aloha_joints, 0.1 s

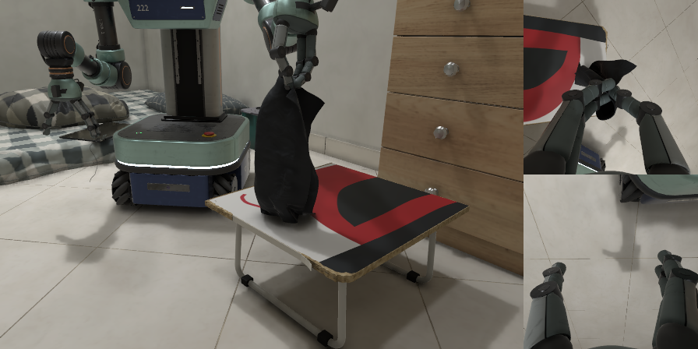R joints -13 0 128 0 -115 -90, 328 -238 297, 0 0 -100, 0 100 0, 126, tips 0 -75 146, 12 74 147, -12 74 147. L joints 46 23 76 22 -103 132, 661 399 485, 34 -2 -94, 68 -68 26, 0, tips 0 6 146, 12 -2 146, -12 -6 148. Torso joints 194. Camera 1352 424 559, -94 -10 -34, -11 99 0
[0.800, 0.399, 1.331, 0.385, -1.803, 2.298, 0.00, 0.000, 0.006, 0.146, 0.012, -0.002, 0.146, -0.012, -0.006, 0.148, -0.222, 0.002, 2.236, 0.002, -2.008, -1.570, 1.00, 0.000, -0.075, 0.146, 0.012, 0.074, 0.147, -0.012, 0.074, 0.147, 0.194]

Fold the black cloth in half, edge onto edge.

[0.876, 0.387, 1.271, 0.341, -1.796, 2.274, 0.00, 0.000, -0.022, 0.129, 0.012, 0.018, 0.135, -0.012, 0.018, 0.135, -0.222, 0.003, 2.236, 0.003, -2.008, -1.569, 1.00, 0.000, -0.075, 0.146, 0.012, 0.074, 0.147, -0.012, 0.074, 0.147, 0.194]
